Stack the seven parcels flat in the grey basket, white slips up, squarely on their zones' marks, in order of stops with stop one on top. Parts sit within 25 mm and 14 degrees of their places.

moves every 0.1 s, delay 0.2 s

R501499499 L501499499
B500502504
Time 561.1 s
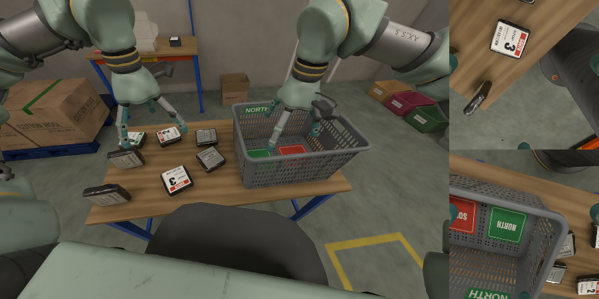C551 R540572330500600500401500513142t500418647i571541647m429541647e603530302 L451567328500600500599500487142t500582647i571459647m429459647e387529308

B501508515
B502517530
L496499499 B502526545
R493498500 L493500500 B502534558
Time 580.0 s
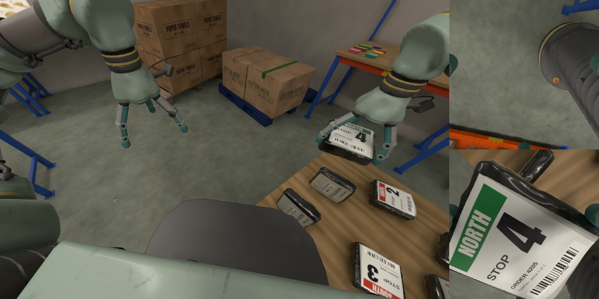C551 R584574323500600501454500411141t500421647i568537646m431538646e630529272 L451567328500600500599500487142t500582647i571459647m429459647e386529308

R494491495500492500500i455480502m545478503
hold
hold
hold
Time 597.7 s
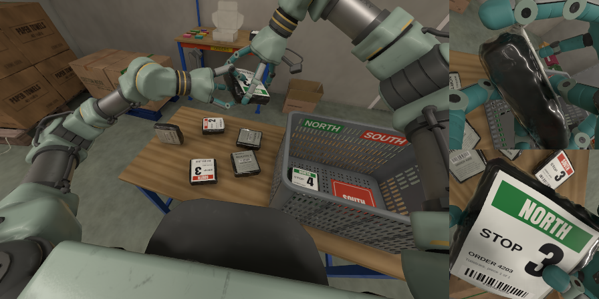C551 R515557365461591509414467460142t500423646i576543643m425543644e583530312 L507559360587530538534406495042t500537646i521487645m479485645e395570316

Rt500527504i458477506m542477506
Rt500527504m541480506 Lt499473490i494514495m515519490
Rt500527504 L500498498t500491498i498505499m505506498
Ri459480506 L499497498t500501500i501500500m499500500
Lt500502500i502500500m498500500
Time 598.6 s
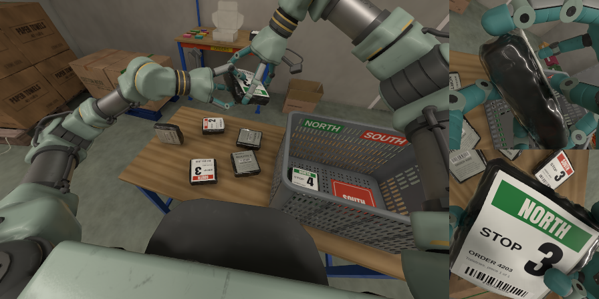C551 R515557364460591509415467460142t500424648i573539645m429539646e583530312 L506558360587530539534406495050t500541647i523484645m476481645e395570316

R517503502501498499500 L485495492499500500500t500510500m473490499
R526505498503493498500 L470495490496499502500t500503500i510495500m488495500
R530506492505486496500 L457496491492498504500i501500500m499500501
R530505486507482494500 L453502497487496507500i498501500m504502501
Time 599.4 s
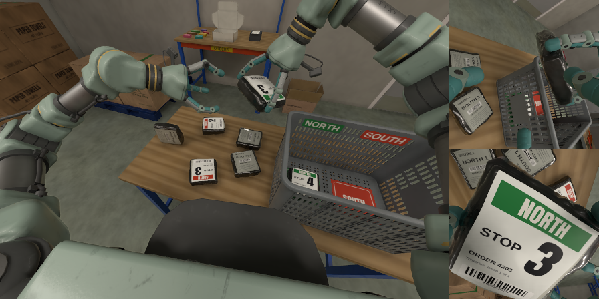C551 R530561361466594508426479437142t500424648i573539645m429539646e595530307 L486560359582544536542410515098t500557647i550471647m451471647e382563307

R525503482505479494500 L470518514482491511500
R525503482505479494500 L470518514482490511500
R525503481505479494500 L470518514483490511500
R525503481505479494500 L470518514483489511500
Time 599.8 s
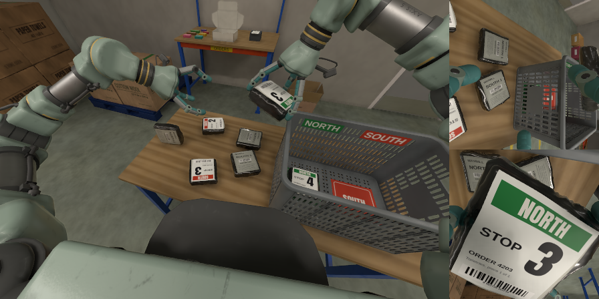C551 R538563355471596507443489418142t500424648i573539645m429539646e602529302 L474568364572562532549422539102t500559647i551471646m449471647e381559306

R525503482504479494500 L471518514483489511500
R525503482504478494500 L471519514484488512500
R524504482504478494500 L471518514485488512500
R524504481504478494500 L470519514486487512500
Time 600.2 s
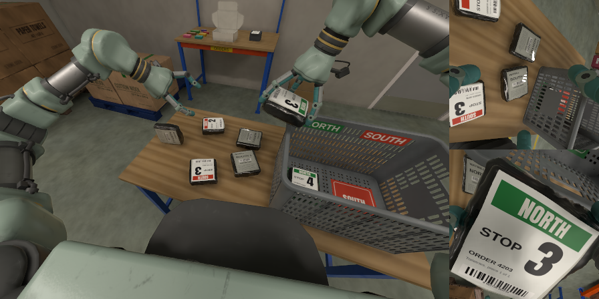C551 R548565348477597505469498405142t500424648i573539645m429539646e608528297 L462576370557578525552442563102t500559647i551471646m449471647e382555308

R525503482503479494500 L471518514486487512500
R525503482503479494500 L471519514486487513500
R525503482502479494500 L471518514487486513500
R524504481502478494500t501527504i457480506m540482506 L471519514488486513500
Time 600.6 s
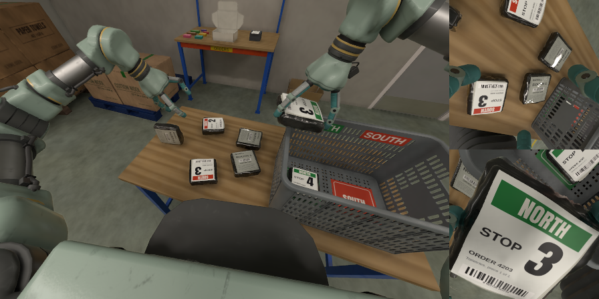C551 R557567342483598504495503400142t500424648i573539645m429539646e614526292 L451584375541589518547462580102t500559647i551471646m449471647e385551310

R524503482502478495500 L470519514489485513500
R524504482502478495500 L470519515489485514500
R525503482501478495500 L470519515490485514500
R525503482501478494500 L471519515491485515500
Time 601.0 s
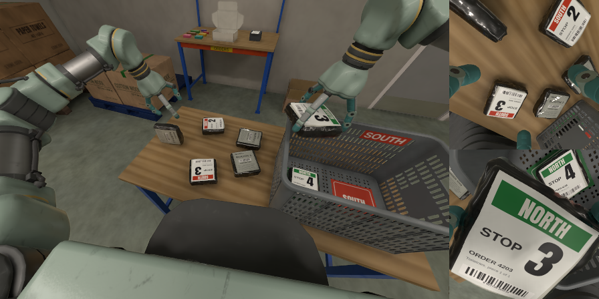C551 R566569336489599503522505403142t500425648i573539645m429539646e620525286 L440592381524597510536481591102t500559647i551471646m449471647e389548314

R524504482500478495500 L471522514492485515500
R523505482500478495500 L473529513493486514500
R523507483500478495500 L476535511494488512500
R521512484500478495500 L484536507496492508500
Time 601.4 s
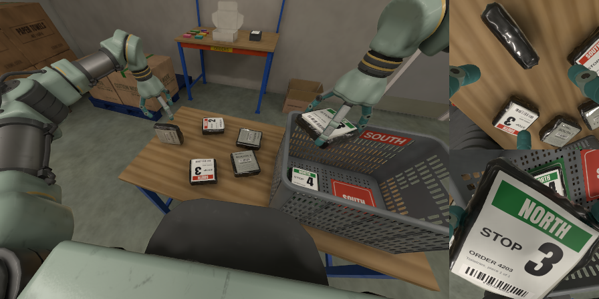C551 R574571330494600501548503412142t500425648i573540645m429539646e624525279 L429601386506600503521496598102t500559647i551471646m449471647e396546319

R518518486500478496500 L492529503
R513528489500478497500 L498517499500499502500
R510537491500478498500 L500507498
R507547494500478499500
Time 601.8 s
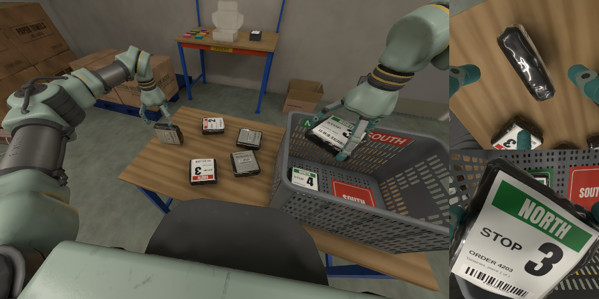C551 R580577326499600500568501426142t500425648i573540645m429539646e628527274 L426610387501600500516500599102t500559647i551471646m449471647e399551321

R504555496500477500500
R501560498500477500500
R500562499500478500500t501527504i457478506m540483506
R500562499500480500500t501527504
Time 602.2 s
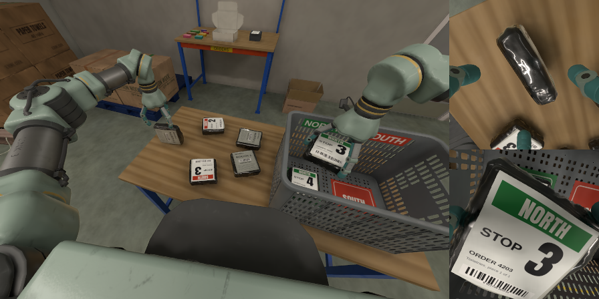C551 R582599325500600500587500451142t500425648i573540645m429539646e631536274 L426611387500600500516500599102t500559647i551471646m449471647e399551321

R500559499501482500500t501526504
R500548498501488500500t501526504
R499534498501494500500t501526504
R499517499500498500500t501526504
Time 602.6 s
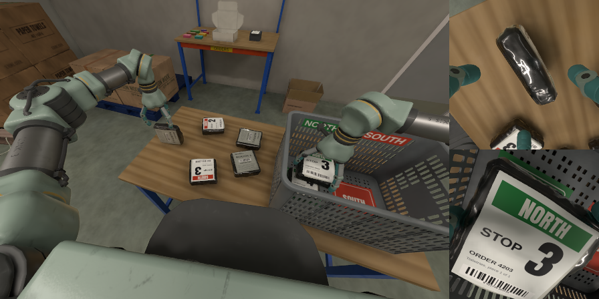C551 R582618325500600500595500468142t500425648i573539645m429540646e631546276 L426611387500600500516500599102t500559647i551471646m449471647e399551321

R499506499t501526504
Rt501526504
Rt501526504
Rt501526504
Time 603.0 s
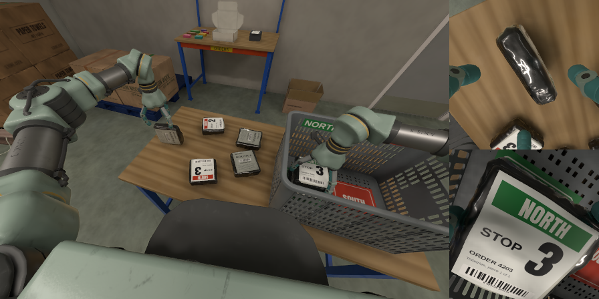C551 R582623325500600500595500470142t500425648i573539645m429540646e631549276 L426611387500600500516500599102t500559647i551471646m449471647e399551321

Rt501526504i456478506
Rt501526504
Rt501526503
R499497500t501526503 L499499500
Rt501526504
Rt502526504
Rt502526504
Rt502526503
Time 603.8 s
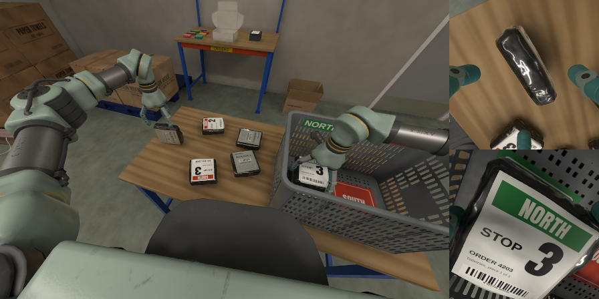C551 R582623325500600500595500470142t500425648i573539645m429540646e631549277 L426611387500600500516500599102t500559647i551471646m449471647e399551321

Rt502526503
R500500499t502526504m539483506 L500501498
R500505499t502526504 L499506498
R500513499t502526504i455478506 L498516499
R500520499501500500500t502526503 L498528499
R500522499t502526504 L499534499
R500518499t502526504 L500532499
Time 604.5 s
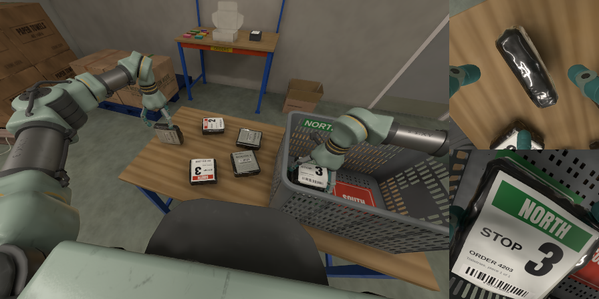C551 R582627325500600500595500470142t500425648i573540645m429540646e630551277 L425616387500600500516500599102t500559647i551471646m449471647e399554321

R499512499t502526504 L500524499t500490500i493504500m506504500
R499507499t502526503 L500516499t500486500i489506500m510506500
Rt501514503i475488507m521491506 L500509498i489506500m510506500
R500499499t500501500i498499501m502499501 Li489506500m510506500
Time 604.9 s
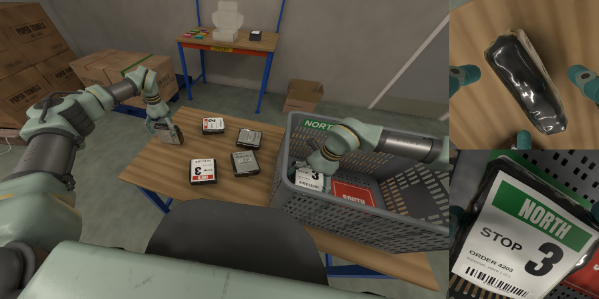C551 R582633325500600500595500470142t500425648i573540645m429540646e630554277 L425626387500600500516500599088t500551647i545474646m454474647e400560321

Rt500499500i501500500m499500500 Lt500492500i489506500m510506500
Rt500498500i502501500m499501500 Lt500489500i490506500m511506500
Rt500497499i502501499m498501499 Lt500488500i490506500m511506500
Rt500493497i504503497m496503497 Lt500498500i490506500m511506500
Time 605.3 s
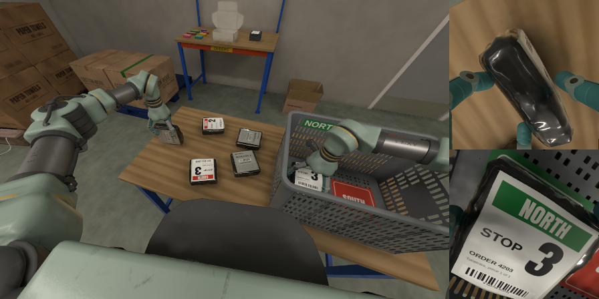C551 R582633326500600500595501470142t500422648i576541644m426541645e630554277 L425627387500600500516500599061t500540647i533481647m466481647e400560321

Rt500489495i505505496m494505495 Lt500491497i489506496m510506496
Rt500490495i503504497m496504497 Lt500479492i478513489m521513489
Ri500502499m499502499 Lt500469487i471518482m528518482
Li475518485m525518485
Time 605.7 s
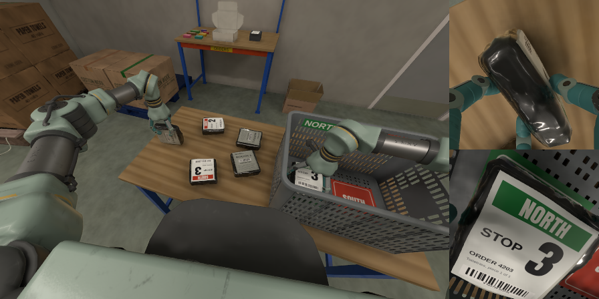C551 R582633326500600500595500470142t500412643i580545641m421545641e630554277 L425627387500600500516500599047t500537647i524484645m476484646e400560321

L500497499t500468487i478520487m523520486
Li480521487m520520487
Lt500470488i481522487m519521488
hold
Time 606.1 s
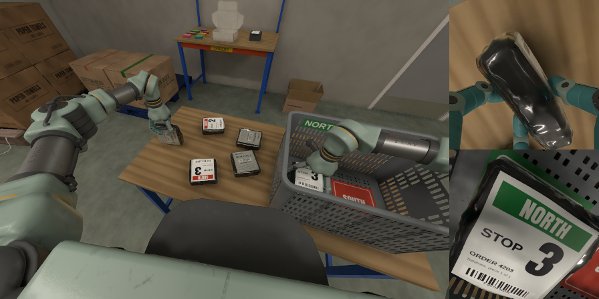C551 R582633325500600501595500470142t500409642i579546641m421546641e630554277 L425628387500600500516500599041t500536646i519484644m481484644e400560321

Li481523486m518521487
hold
Lt500469487i482523486m517522487
hold
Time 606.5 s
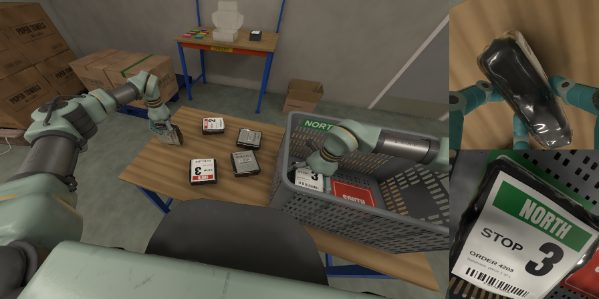C551 R582633325500600501595500470142t500409642i579546641m421546641e630554277 L425627387500600500516500599041t500536646i520485644m481485644e400560321

L500496499i483523487m516522488
R500500499
Li484524487m515522488
L501497498
Lt500468487i485524488m514523489
hold
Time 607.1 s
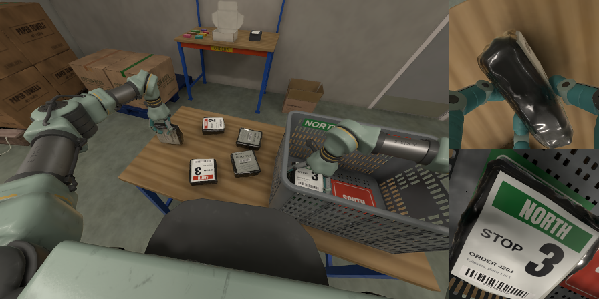C551 R582633325500600501595500470142t500409642i579546641m421546641e630554277 L425627387500600500516500599041t500537646i520485644m481485644e400560321

R500497498 L500496499i486524488m513523489
R500490498 L500489499
R500479499 L501478498501501500500i486525488m512523489
R500462499500503500500 L508462495503504498500
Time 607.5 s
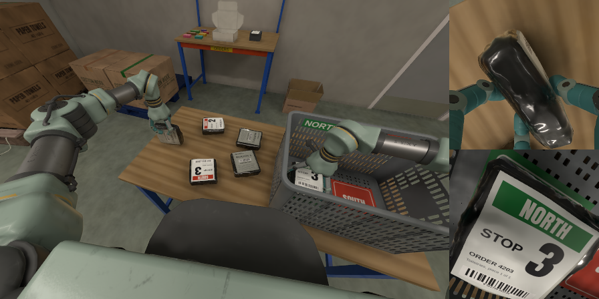C551 R582633325500600500595500470142t500409642i579546641m421546641e630554277 L425626387500600500516500599041t500537646i520486644m481486644e400560321

R500446499500506500500 L516449491506507496500i487525488m511523489
R500435499500512500500 L527444487509511493500
R500431499500516500500t500497498i502501499m498501499 L535446483512514491500t500467486i488525488m510523490
R500431499500520500500t500493495i506503495m494503495 L541452481513515491500
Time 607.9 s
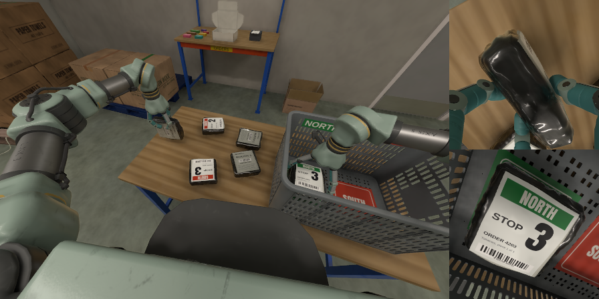C551 R582614325500600501592500462142t500409642i579546641m421546641e631546275 L432610385506600507525491596041t500537647i520486644m480486644e396553319

R499432499499522500500 L542455481515516491500i488525489m509524490
R498434500499523501500 L542457482515516492500
R496437502500523501500 L541457482516516492500
R493443504500523503500 L541458482516516493500
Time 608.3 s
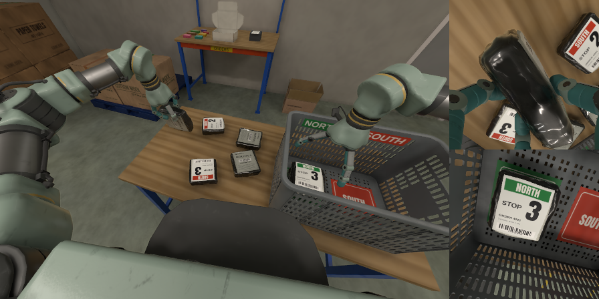C551 R582593326500600500581500441142t500403637i584548637m416548637e631535274 L445596380517596521539474588041t500538647i520486644m480487644e389549314

R489449507500523504500 L541457482517515493500
R485457510499522506500 L542458482518515494500
R481462512500522507500 L541458482518514494500
R478468514499522508500 L542458482518514495500
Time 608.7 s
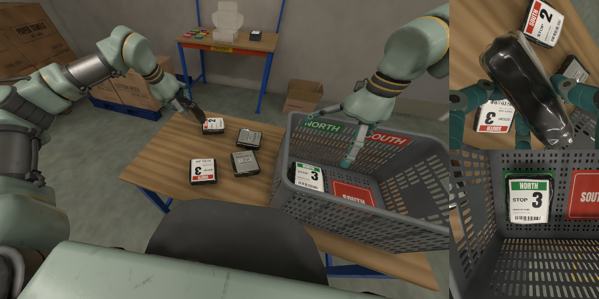C551 R578574328495600501561504421142t500402637i585549636m415549636e628527276 L460581375529589536552454572041t500538647i520486644m480487644e388547313

R476471515499521509500 L541458482519514495500
R476474516499521510500 L542458481520514496500
R476474516498521510500 L541458481520513497500
R476474516498521510500 L542458482520512497500
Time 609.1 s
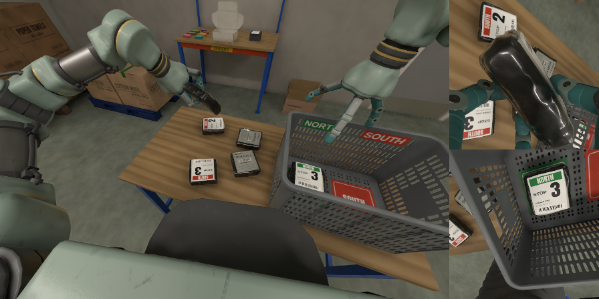C551 R569563334484599502535508407142t500402637i585549636m415549636e623524281 L477565369542575550560435547041t500538647i520486644m480487644e390545314

R475474516497520510500 L542458482521511498500
R475474516497520510500 L542459482521511498500
R475474516496520511500 L542458481522510498500
R476474516495520511500 L541459482522510498500
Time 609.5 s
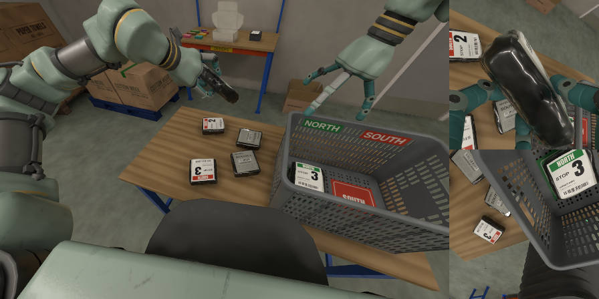C551 R560554341473596504509507401142t500402637i585549636m415549636e618523286 L492551363551561561564426521041t500538647i520486644m480487644e396540318

R476474516494520511500 L540460482522508499500
R475474516494520510500 L533467486518507500500
R475474516494520510500 L524475489513505500500
R475474516493520510500 L512486494507503499500
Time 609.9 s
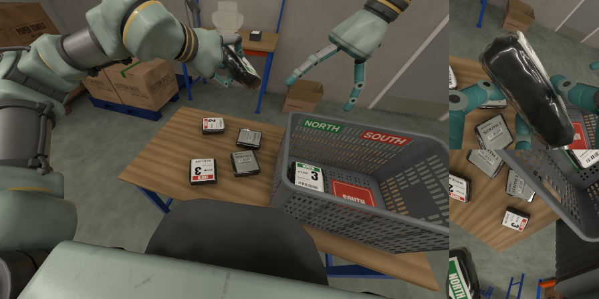C551 R551545347461592505484499401142t500402637i585549636m415549636e612521292 L506538358558545568564424496041t500538647i520486644m480487644e404534322

R475474516492519511500 L505492496504501499500
R474474516492519511500
R474474516492518511500
R475474516491518511500
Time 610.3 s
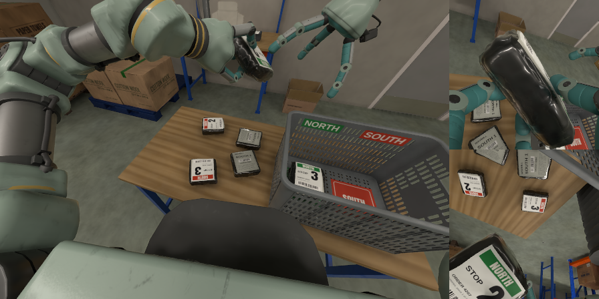C551 R543537352452588506465487407142t500402637i585549636m415549636e605519297 L508535357559541569564424491041t500538647i520486644m480487644e407532323

R475474516490518511500
R475474515490518511500
R476475515490517511500 Lt500466485m509523491
R480479512492513509500
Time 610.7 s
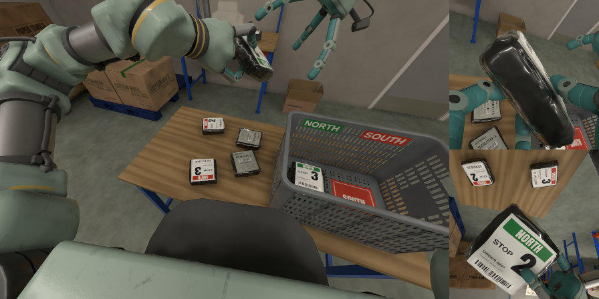C551 R533527359442581508447469421142t500402637i585549636m415549636e596517301 L508535357559541569564424491041t500538647i520486644m480487644e407532323

R486484508493510507500
R492490503
R497495500 L500498498
R499498499
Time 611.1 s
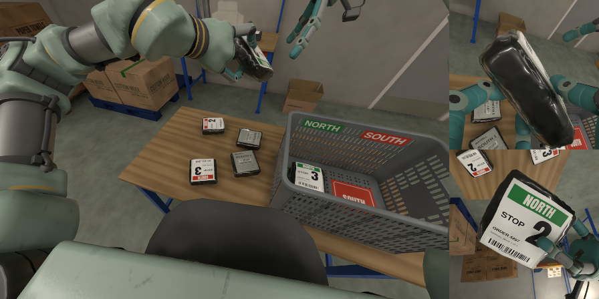C551 R528522362437577508441459431142t500402637i585549636m415549636e590515303 L508535357559541569564424491041t500538646i520486644m480487645e407532323

hold
hold
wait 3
L500499498
hold
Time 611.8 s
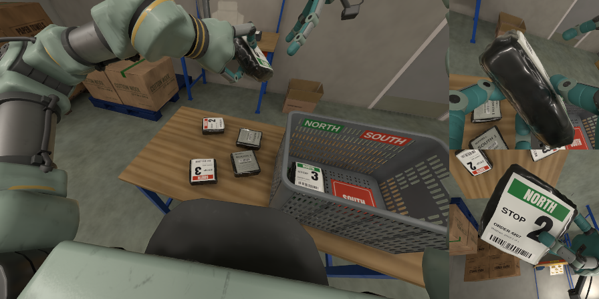C551 R528522362437577508441459431142t500402637i585549636m415549636e590515304 L508535357559541569564424491041t500538646i520486644m480487645e407532323

hold
hold
R495503497500500501500
R490509497500499502500
R480520497500498502500
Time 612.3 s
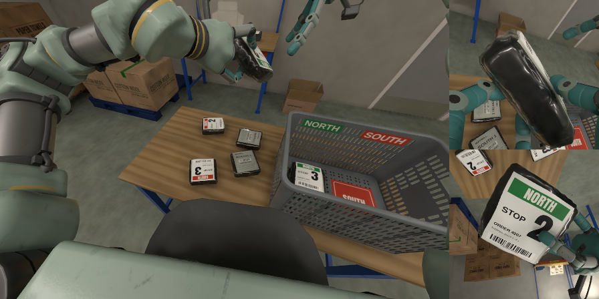C551 R527522362436576508441458431142t500402637i585549636m415549636e590515304 L508536357559541569564424491041t500538646i520486644m480487645e407532323

R474528498500498502500
R473529499501498501500
R478524500t500505503i497499502m504498503 L499498499
R485516500t500513508i491495507m511494508
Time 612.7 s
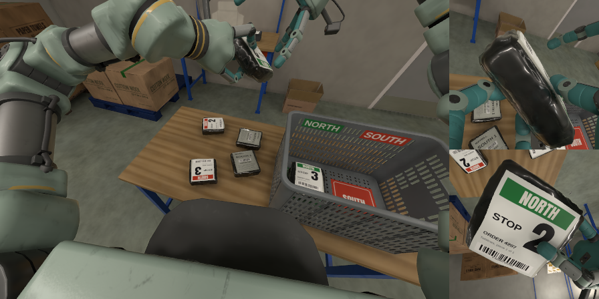C551 R518532362434575507444457429142t500402637i585549636m415549636e590522307 L508536357559541569564424491041t500538646i520486644m480487645e407532323

R490510499t500512508i491495508
Rt500510506i491495507m510495507 Li489524490m508523491
Rt500508503i490494505m509495504
Rt500507502i489493503m498501499
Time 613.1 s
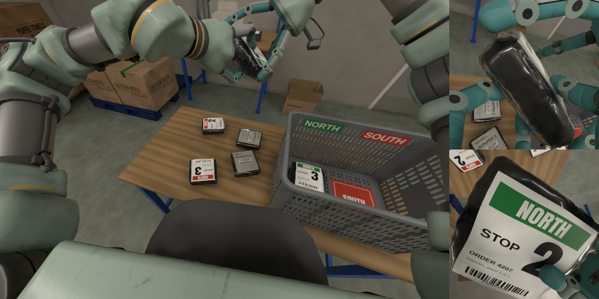C551 R515535362434575507444458429142t500415645i576544643m425543644e589526308 L508536357559541569564424491041t500538646i520486645m479487645e407532323

Rt500505501i500501500
Rt500504500i503502499m498502499
Rt500505500
Rt500502500i502501499
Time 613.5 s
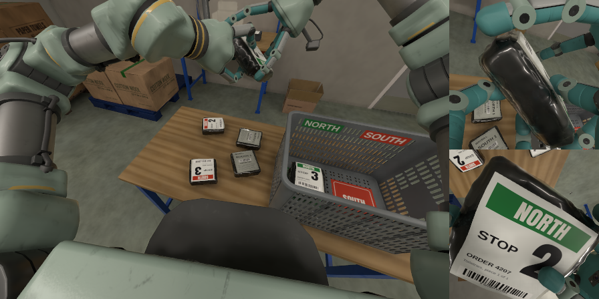C551 R515535363434575507444458429142t500424647i575543644m423544643e589526308 L508536357559541570564424491042t500538646i520486645m479487645e407532323

Rt500502502i494497503m508496504
Rt500514504i478487507m523487508
R500499498t500528504i462478508m538478509
Rt500532503i459477506m541477507
Rm541478506
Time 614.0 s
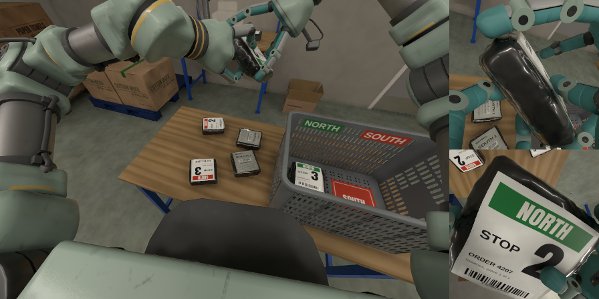C551 R515535363434575507444458429142t500426648i571540646m427541645e589526308 L508536357559541570564424491042t500538646i520486645m479487645e407532323

R500500498t500531502
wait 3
L500498498t500481494i493512495m506510496
Lt500501500i499500500m501500500
Lt500502500i501500500m499500500
R499499498500500500500 L500498498t500503500i503500500m498500500
Lt500503500i504500500m497500500
R500499499 L499497497t500507500i513496501m488495501
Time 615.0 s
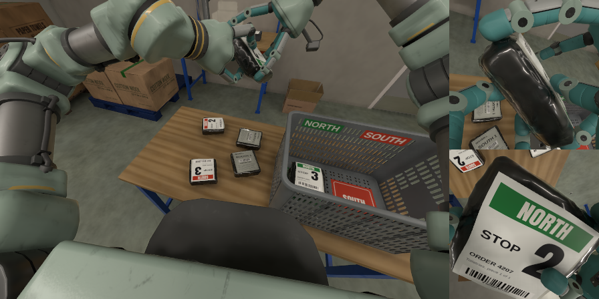C551 R515536363434575507444458429142t500427648i571540646m427541645e589526308 L508536357559541570564423491046t500540647i521483645m478485645e407532323

R506502503 L495495492t500515500i525490501m476489501
R513506506502498499500 L489493486499500500500i530488500m472487500
R522511503505494496500 L480496477495498500500t500506500i520492500m485493500
R527513496509489493500 L474503472490496499500t500499500i505498500m496498500
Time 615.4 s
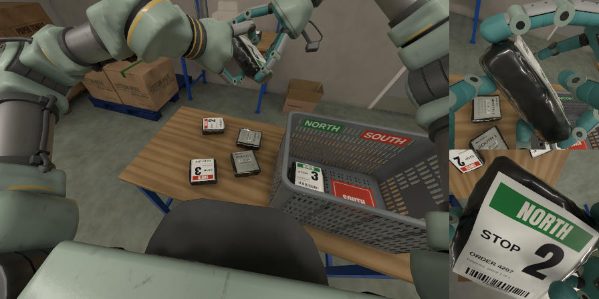C551 R518538364435575507444458428142t500427648i571540646m427541645e590527308 L505534354559541569563423491092t500555647i546473646m454473646e405531322

R529514488511486490500 L474517476484494499500t500498500i497501500m502501500
R528512483511484490500 L479528483481492498500t500505500i501499500m497498500
R527512481511483489500 L485538492478491498500t500514500i510494500m489493500
R528512481510483490500 L488540495479490498500t500523500i518490500m482489500
